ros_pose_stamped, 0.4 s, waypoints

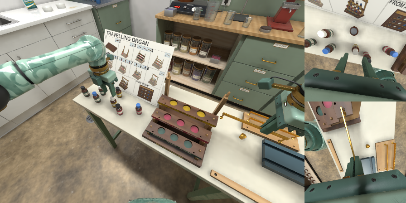R 347 -349 181, -1 0 -100, 86 -50 -1, 3. L 576 204 110, 0 0 -100, -48 -88 0, 42. Base. Head 0 50. Camera 173 0 518, 64 0 -77, 0 -100 0
right_pose: {position: {x: 0.3470, y: -0.3495, z: 0.1809}, orientation: {x: -0.867, y: -0.499, z: 0.004, w: 0.003}}
right_gripper: {position: 0.0029}
left_pose: {position: {x: 0.5760, y: 0.2038, z: 0.1096}, orientation: {x: 0.969, y: -0.249, z: 0.000, w: 0.000}}
left_gripper: {position: 0.0421}
base: {forward: 0.0000, left: 0.0000, turn_left: 0.000}
head: {pan: 0.000, tilt: 0.871}

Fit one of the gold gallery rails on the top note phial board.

right_pose: {position: {x: 0.4052, y: -0.2150, z: 0.1940}, orientation: {x: -0.865, y: -0.503, z: 0.001, w: 0.001}}
right_gripper: {position: 0.0000}
left_pose: {position: {x: 0.5761, y: 0.2040, z: 0.1096}, orientation: {x: 0.969, y: -0.249, z: 0.000, w: 0.001}}
base: {forward: -0.0001, left: -0.0001, turn_left: 0.000}
